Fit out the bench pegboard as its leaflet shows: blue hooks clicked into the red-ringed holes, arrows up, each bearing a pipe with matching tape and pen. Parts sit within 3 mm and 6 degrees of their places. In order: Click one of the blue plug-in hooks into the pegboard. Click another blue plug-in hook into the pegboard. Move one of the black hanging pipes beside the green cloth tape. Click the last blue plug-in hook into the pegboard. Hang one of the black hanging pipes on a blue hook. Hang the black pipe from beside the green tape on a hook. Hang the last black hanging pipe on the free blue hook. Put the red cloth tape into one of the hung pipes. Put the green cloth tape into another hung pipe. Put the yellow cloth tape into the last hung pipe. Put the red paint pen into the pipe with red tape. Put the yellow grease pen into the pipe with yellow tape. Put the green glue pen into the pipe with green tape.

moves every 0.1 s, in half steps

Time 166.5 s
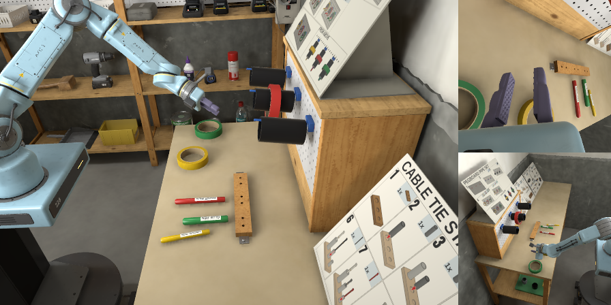C535 R483628497579548463508432427026e384548510

R450542581563524508500
R455546582560526511500
R459544575556528514500
R472530549539520510500
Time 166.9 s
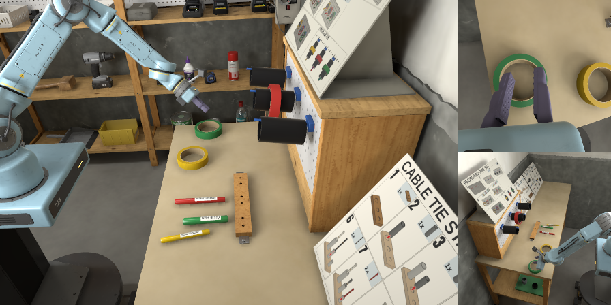C535 R473637515569568475495470405026e385544506

R487516525522510505500
R490516521517510504500
R491522525522514507500
R493534526531520510500
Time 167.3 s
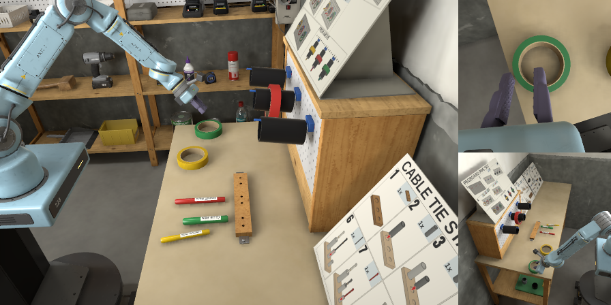C535 R470641521564575481486487402026e387545504

R499540525534522513500
R502530518523516509500
hold
hold
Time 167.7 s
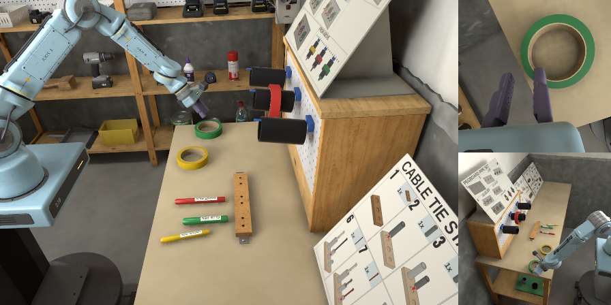C535 R470647524557581487475501403026e392547502

hold
hold
hold
R510514498
R520528498
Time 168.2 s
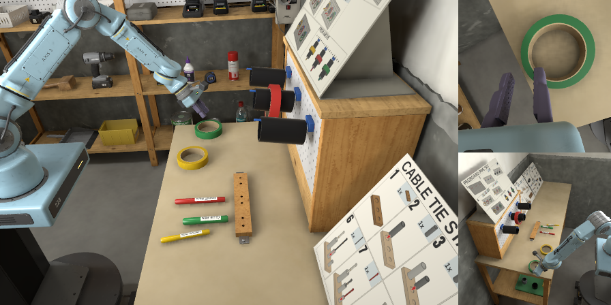C535 R470647524557581487475501403026e393548502

R523534495
R521528495
R518522496
R514518497
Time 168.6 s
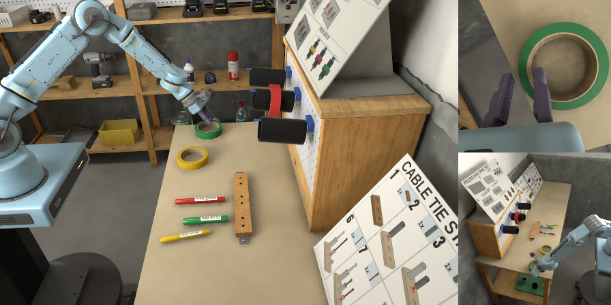C535 R475654523557581486475501403026e397553504

R508512498
R504508501
R503502503
R501500504500500500473
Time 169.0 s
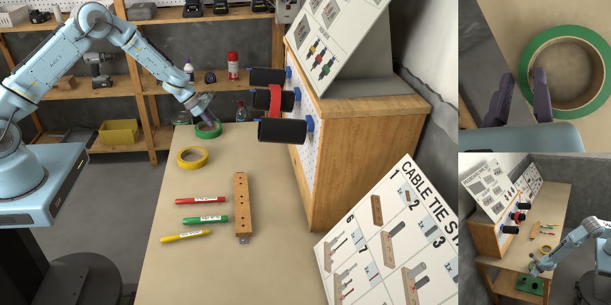C535 R477656523557581487475501403026e399555504

R501500504
R501500506
hold
hold
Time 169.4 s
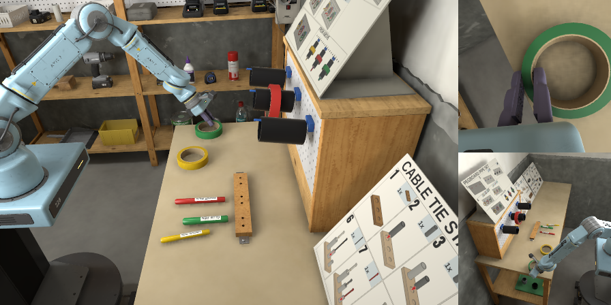C535 R477656524557581487475501403012e399556504

hold
R500488500
R500474498
R498456492500498500500
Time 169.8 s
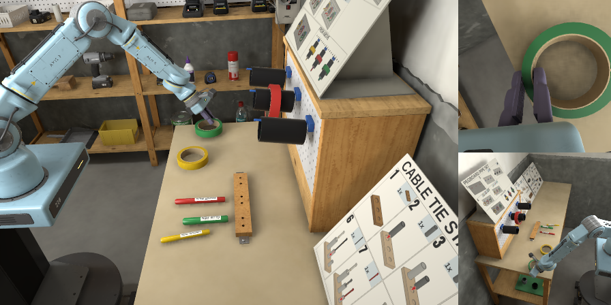C535 R477653524557581487475501403012e398554503

R495446485498494498500
R491438467495480495500
R487442452490466492500
R489454451490464490500
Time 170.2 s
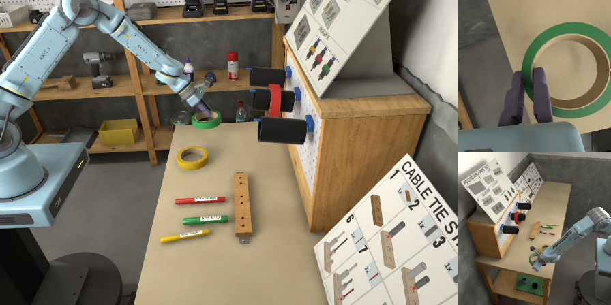C535 R475641517562578492490498401012e392543498

R492470463490470490500
R493484471490478494500
R495488477493484497500e440530571
R496488482495486495500e448538569
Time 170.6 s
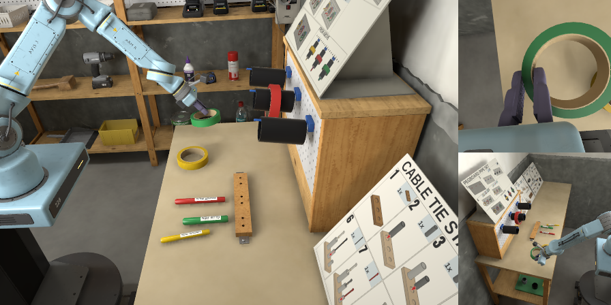C535 R473636510566575499508492401012e380543508

R495484477494484493500e452542562
R497476458492476490500e457544557
R495470442487470487500
R496464427484466483500
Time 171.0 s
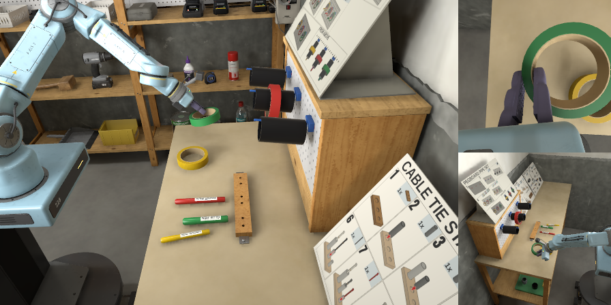C535 R472632502570571506524485404012e371552520

R498462416484462481500
R499464412481460480500
R504468407481460478500
R507468404478460476500
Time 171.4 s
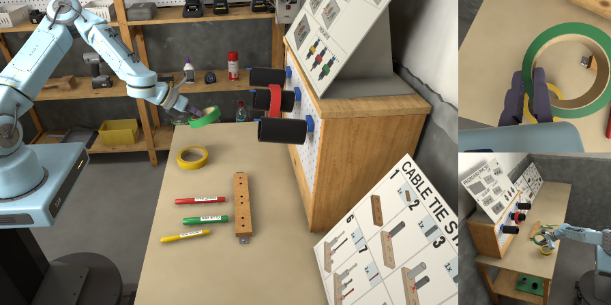C535 R472624483577561519546467418012e377555519

R511470403478462474500
R514472405477462472500
R518472404479464472500
R520474407479466472500
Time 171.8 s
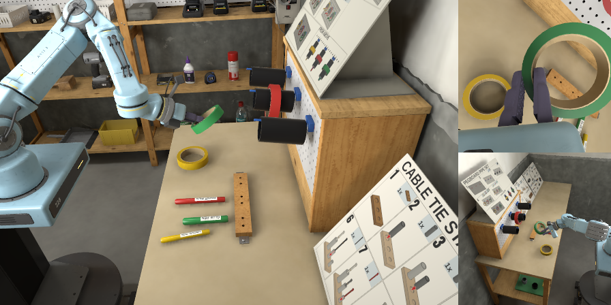C535 R475617462581549532557444440012e395554506

R525476410479468470500e584502416
R530476411479470468500
R534478413479472468500
R536478414479474468500
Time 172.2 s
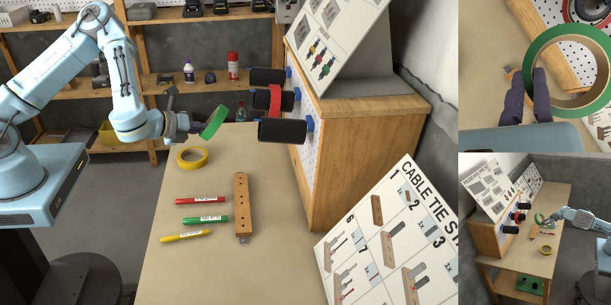C535 R481612443583535544552423464012e412555486

R543480415478474464500
R549482417477476462500
R546486430480480467500
R531492456489488480500
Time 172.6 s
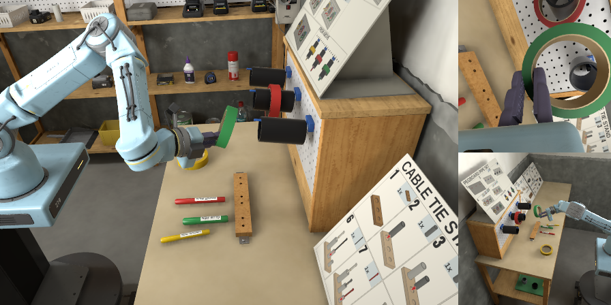C535 R491608426581522554534407486012e423558465

R520496477495494489500
R521496483493494487500
R531496475490492482500
R547496471489490476500e529542463
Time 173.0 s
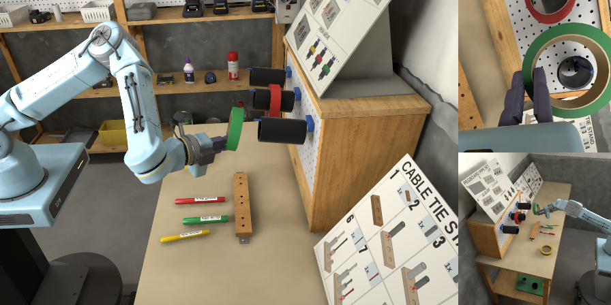C535 R496607420580516557524403493012e427561457

R550498477489490478500e528550471
R530502489493494487500e517534486
Re505512497
hold
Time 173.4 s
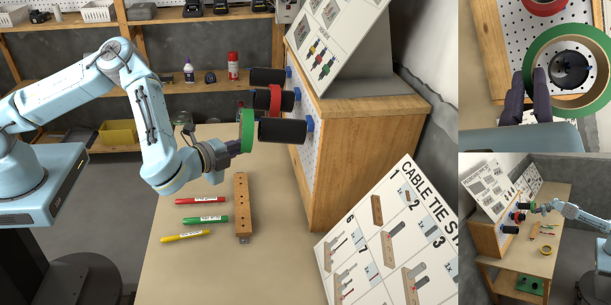C535 R503607417579510560513401500012e431569453

hold
R512500499500500502500
R526502498501500504500
R538506498
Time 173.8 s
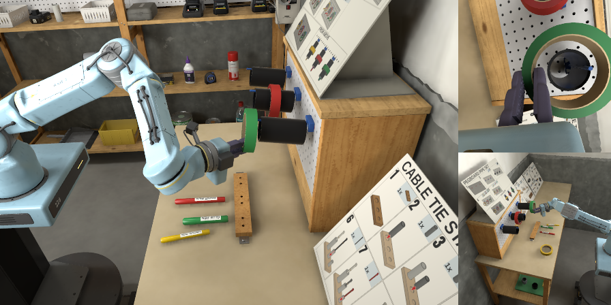C535 R506607417579511561515401499012e431570453

R547506500
R551506501
R549508499
R543508501
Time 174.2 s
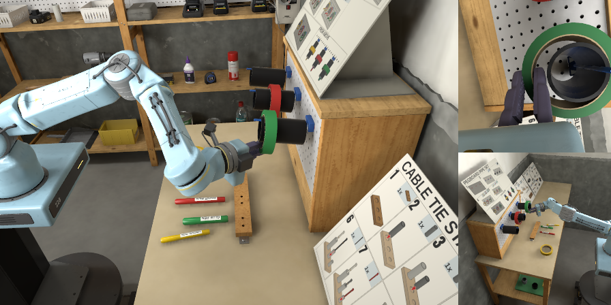C535 R516609417579512561515401499012e434577450

R537506500
R525502501
R514500499
R506502501
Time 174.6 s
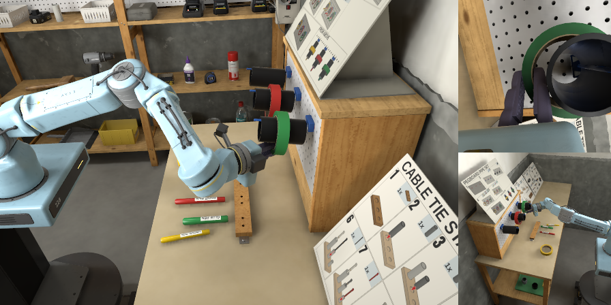C535 R522609417579512560515401499012e436581449

R502504500
R500504500
R500502500500500500515
R500502500
